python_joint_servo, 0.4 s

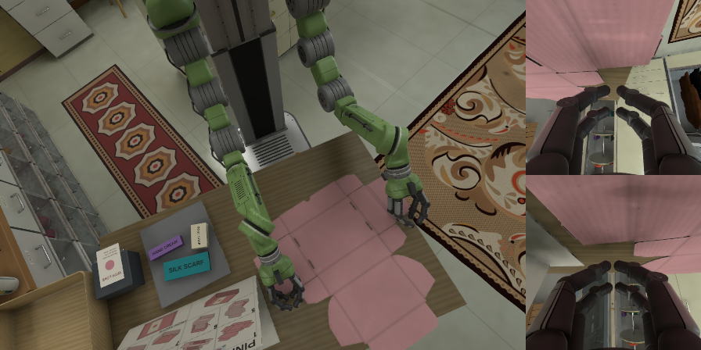R joints 1 38 26 44 20 -69 -73, 847 -210 931, 76 0 -65, 0 100 0, 3, tips 18 -10 146, 18 9 145, -18 9 146, -18 -9 146. L joints 1 25 24 72 25 -84 -67, 777 209 931, 77 0 -64, 0 100 0, 8, tips 18 12 147, 18 -12 147, -18 -12 147, -18 12 147. Torso joints 619. Base. Camera 818 -162 1771, -39 3 -92, 37 92 -13
right.servo_j([0.022, 0.670, 0.450, 0.776, 0.353, -1.207, -1.268])
right.gripper.move(0.003)
right.move_thumb(0.018, -0.010, 0.146)
right.move_index(0.018, 0.009, 0.145)
right.move_middle(-0.018, 0.009, 0.146)
right.move_ring(-0.018, -0.009, 0.146)
left.servo_j([0.023, 0.432, 0.426, 1.250, 0.442, -1.461, -1.173])
left.gripper.move(0.008)
left.move_thumb(0.018, 0.012, 0.147)
left.move_index(0.018, -0.012, 0.147)
left.move_middle(-0.018, -0.012, 0.147)
left.move_ring(-0.018, 0.012, 0.147)
torso.move(0.619)
base.move(0.000, 0.000, 0.000)

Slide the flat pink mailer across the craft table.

right.servo_j([0.018, 0.693, 0.404, 0.747, 0.328, -1.132, -1.289])
right.gripper.move(0.007)
right.move_thumb(0.018, -0.012, 0.147)
right.move_index(0.018, 0.012, 0.147)
right.move_middle(-0.018, 0.012, 0.147)
right.move_ring(-0.018, -0.012, 0.147)
left.servo_j([0.025, 0.448, 0.394, 1.216, 0.422, -1.400, -1.199])
left.move_thumb(0.018, 0.011, 0.147)
